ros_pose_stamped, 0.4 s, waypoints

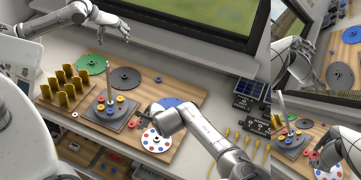R 508 123 141, -28 41 -87, 82 57 0, 14, tips 15 29 134, 17 69 135, 7 49 67, -11 46 60. L 619 457 260, 12 2 -99, -87 48 -10, 89, tips 10 3 133, 25 -102 135, 6 -102 136, -12 -103 131. Camera 39 -471 1086, 42 56 -72, 80 -60 0
right_pose: {position: {x: 0.5076, y: 0.1225, z: 0.1407}, orientation: {x: -0.447, y: -0.856, z: -0.122, w: 0.229}}
right_gripper: {position: 0.0139}
right_thumb: {thumb_x: 0.0150, thumb_y: 0.0289, thumb_z: 0.1339}
right_index: {index_x: 0.0174, index_y: 0.0694, index_z: 0.1355}
right_middle: {middle_x: 0.0070, middle_y: 0.0487, middle_z: 0.0674}
right_ring: {ring_x: -0.0108, ring_y: 0.0462, ring_z: 0.0601}
left_pose: {position: {x: 0.6192, y: 0.4570, z: 0.2604}, orientation: {x: -0.508, y: 0.859, z: -0.023, w: 0.058}}
left_gripper: {position: 0.0891}
left_thumb: {thumb_x: 0.0098, thumb_y: 0.0035, thumb_z: 0.1335}
left_index: {index_x: 0.0247, index_y: -0.1021, index_z: 0.1349}
left_middle: {middle_x: 0.0065, middle_y: -0.1016, middle_z: 0.1356}
left_ring: {ring_x: -0.0118, ring_y: -0.1026, ring_z: 0.1309}

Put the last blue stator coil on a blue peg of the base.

right_pose: {position: {x: 0.5078, y: 0.1226, z: 0.1407}, orientation: {x: -0.447, y: -0.856, z: -0.122, w: 0.229}}
right_gripper: {position: 0.0000}
right_thumb: {thumb_x: 0.0115, thumb_y: 0.0528, thumb_z: 0.1260}
right_index: {index_x: 0.0204, index_y: 0.0467, index_z: 0.1274}
right_middle: {middle_x: 0.0069, middle_y: 0.0484, middle_z: 0.0678}
right_ring: {ring_x: -0.0108, ring_y: 0.0456, ring_z: 0.0606}
left_pose: {position: {x: 0.6103, y: 0.4815, z: 0.2416}, orientation: {x: -0.571, y: 0.816, z: -0.051, w: -0.073}}
left_gripper: {position: 0.0888}
left_thumb: {thumb_x: 0.0097, thumb_y: 0.0042, thumb_z: 0.1332}
left_middle: {middle_x: 0.0064, middle_y: -0.1014, middle_z: 0.1357}
left_ring: {ring_x: -0.0118, ring_y: -0.1027, ring_z: 0.1309}
